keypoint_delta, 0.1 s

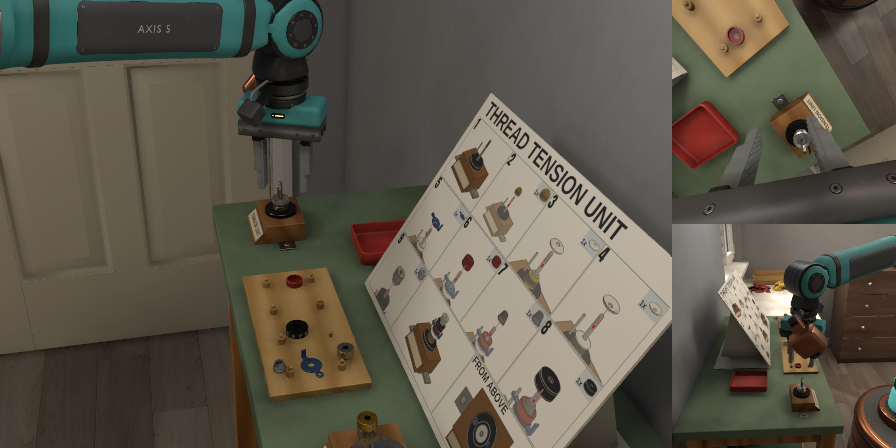R -63 511 997, 0 100 0, -98 0 18, 49. Camera 616, 1 50 86, 100 -2 0

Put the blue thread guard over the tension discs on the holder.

R512508427497501486504501512
